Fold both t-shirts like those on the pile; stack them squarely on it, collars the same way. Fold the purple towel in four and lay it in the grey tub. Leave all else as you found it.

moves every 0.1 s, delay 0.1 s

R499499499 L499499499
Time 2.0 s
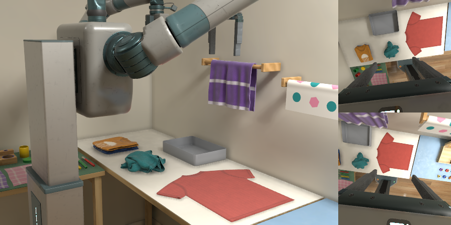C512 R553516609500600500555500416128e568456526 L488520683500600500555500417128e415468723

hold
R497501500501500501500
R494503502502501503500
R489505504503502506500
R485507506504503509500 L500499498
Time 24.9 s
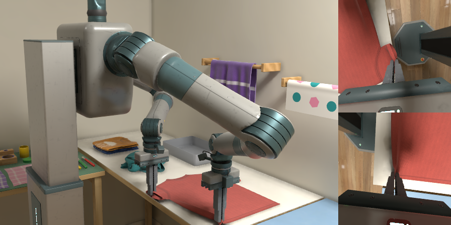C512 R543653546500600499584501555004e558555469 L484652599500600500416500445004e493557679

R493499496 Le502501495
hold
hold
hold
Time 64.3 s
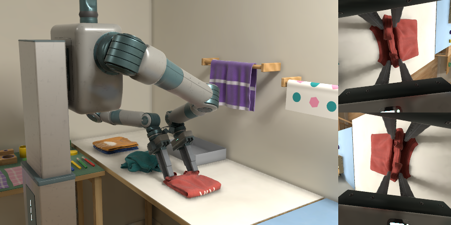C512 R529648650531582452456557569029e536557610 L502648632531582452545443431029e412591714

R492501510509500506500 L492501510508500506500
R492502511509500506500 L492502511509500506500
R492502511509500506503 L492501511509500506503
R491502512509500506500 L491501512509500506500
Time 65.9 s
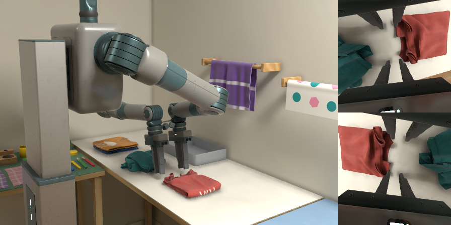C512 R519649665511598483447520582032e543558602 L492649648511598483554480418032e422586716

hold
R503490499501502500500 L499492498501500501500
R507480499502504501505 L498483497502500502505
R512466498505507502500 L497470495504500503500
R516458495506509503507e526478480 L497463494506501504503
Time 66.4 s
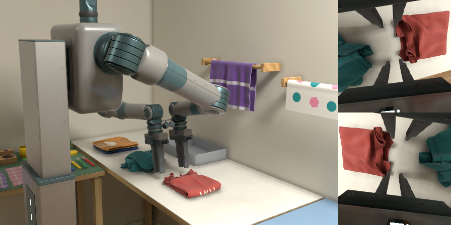C512 R520647665511598484449519584033e544557601 L492647648510598484554481418038e424585716

R521457491508512503500 L499462492507501504500
R525461486507514503500 L500467492507500505500
R529470478506516502500 L503475489505500504500e534492492
R532476471504517502503 L507481487504500503503e535488494
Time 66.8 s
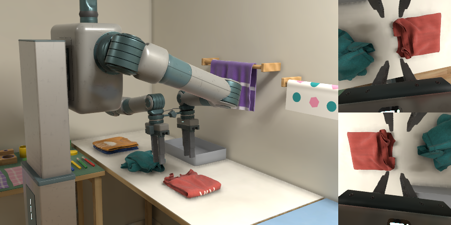C512 R527633663506599491459510591040e554549591 L491635645506599491554489417041e434583715

R534483465503517501500 L509487485e536483496
R535486462502516501500 L512489483502500502500e537481496
R535489459501514501500 L512491482e534484493
R535490458501513501503 L513492482502500501503e532486490
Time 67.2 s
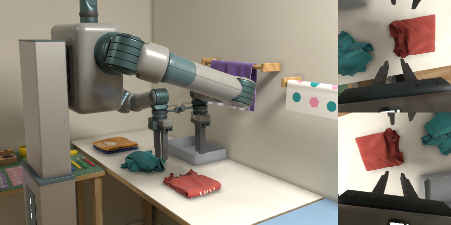C512 R538626652503600495478505598043e563546576 L494630641503600495554494416044e446578713

R534491457501512500500 L513494481e529489488
R533492457501512500500 L514494481501500501500e530488488
R532493457501512500500 L513495481501500501500e528490486
R532494457502512501500 L514495481501500501500e526492484
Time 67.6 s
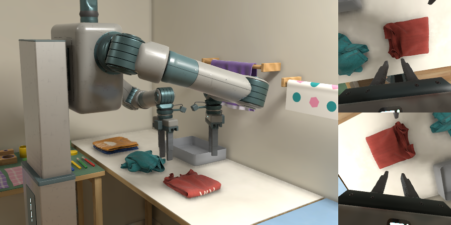C512 R551623638502600497494504600046e568544558 L499627634502600497554496416047e457574709

R532495457502513501500 L514496481501500501500e527489484
R532496456502513501504 L515497480501500501504e529484485
R531497456501514500500 L516497481502500501500e528485484
R530498456501515500500 L516498481e524491481
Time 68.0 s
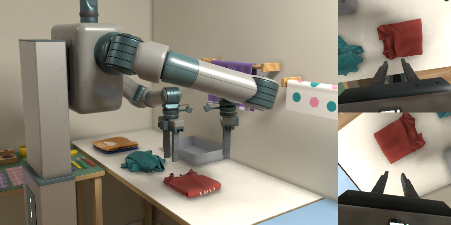C512 R562621622500600499509501600049e571542539 L504626628500600498555498416051e467570704

R526498457500517500500 L516499482
R522499459500518500500 L516500483
R519499460500519500500 L517501485
R516499460500519500500 L519502486500500499503
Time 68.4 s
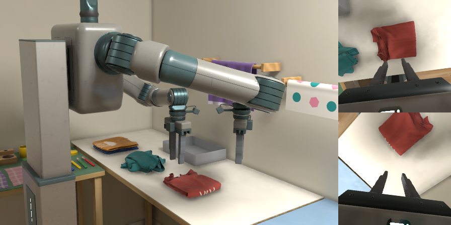C512 R572621607500600500528500596050e570540523 L511626621499600500555500416051e474568697

R514499458500520500503 L521503487
R512499458500519500500 L522503488
R509499458499519500500 L523504489
R507499458499519500500 L524505490500500500500
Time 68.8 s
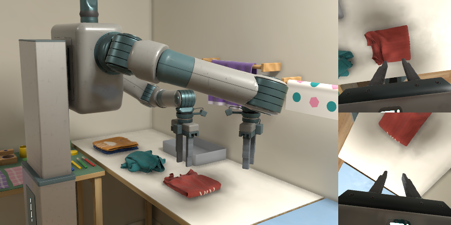C512 R578621593500600501550500587053e567538509 L518627616500600500555500416054e479568691

R505498457499520500500 L525507490
R504498457500520500500 L525508490500500500503
R502499457500519500500e486489464 L526508490
R500499458500518500503 L526508491
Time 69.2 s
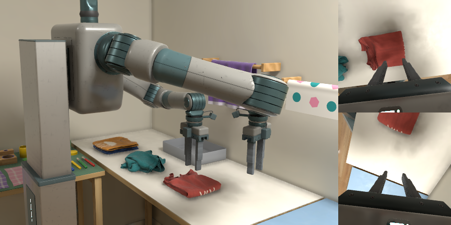C512 R580621578500600500569500572053e562536496 L527630613499600500554501416057e483567685

R499499465500516500500 L523507493
R498499473499512500500 L517506495
R498499485499507500500 L509504498
hold
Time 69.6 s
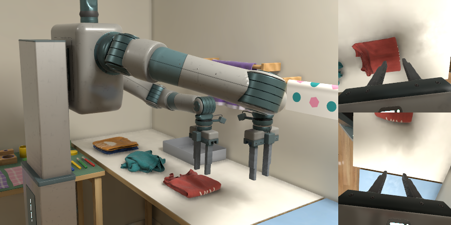C512 R581621565500600500582500557056e557533485 L535633610499600500555501416057e486567679

R498498499500501500500
L499499500
hold
hold
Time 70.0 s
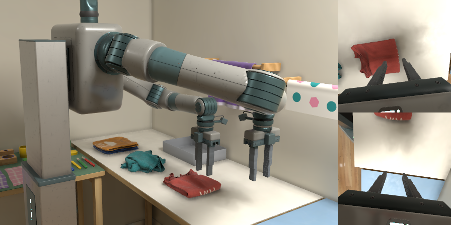C512 R581621563500600500584500555056e557532484 L537634610499600500555501416057e486567678

hold
R499499500
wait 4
R498499501 L498499502
hold
R497499502
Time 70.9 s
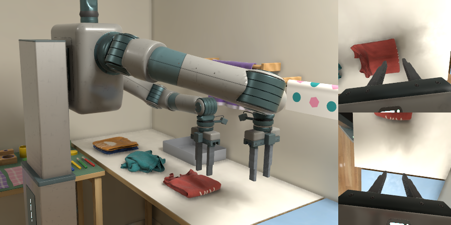C512 R581621563499600500584500555056e557532484 L537633610499600500555501416057e486567678

R498498501
hold
hold
L493499504500500500497
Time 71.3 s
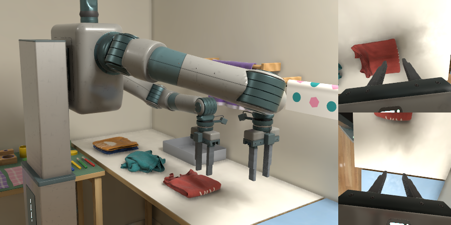C512 R580621563499600500584500555056e557532484 L536633610499600500555501416057e486567678

L487499509500500500490e496499511
L479500516501500500500
L474502520502500500492
L470504522502500501500
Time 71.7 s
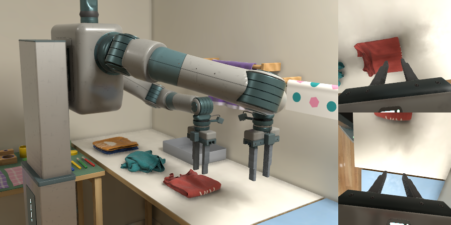C512 R580621563499600500584500555056e557532484 L532634613499600501555501416038e485567682

L469506522502500502490
L470508522502500502500
L470510520503500502488
L470515517503500502500
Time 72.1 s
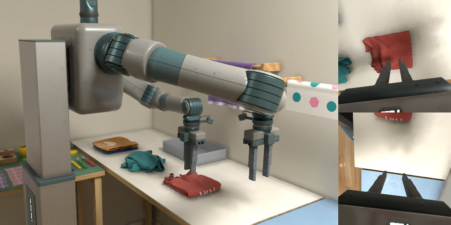C512 R580621563499600500584500555056e557532484 L522636621498600503554504416017e479569690

L470519513503500502500
L475524508e487511505
L480527504502500501500e489511501
L486526501
